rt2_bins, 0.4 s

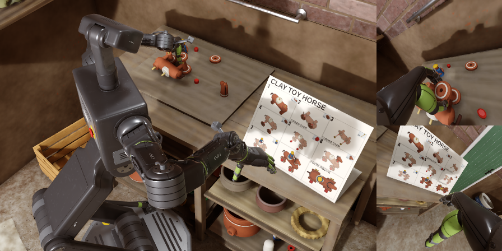R 354 -347 197, 0 0 -100, 100 0 0, 96, tips 15 -12 123, 21 106 124, 4 106 125, -13 107 122, -28 104 102. L 446 432 118, 24 6 -97, -44 -88 -17, 49, tips 14 -15 124, 24 -80 125, 6 -78 125, -10 -42 56, -22 -42 51. Base. Camera -204 -1163 1359, 28 66 -70, 91 -41 -3

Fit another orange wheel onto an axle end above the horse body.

0 128 128 128 128 128 128 0 128 128 128 128 128 128 128 128 128 128 128 128 128 128 128 130 128 121 128 128 128 165 128 128 128 128 128 128 128 128 128 128 128 128 128 128 128 128 128 128
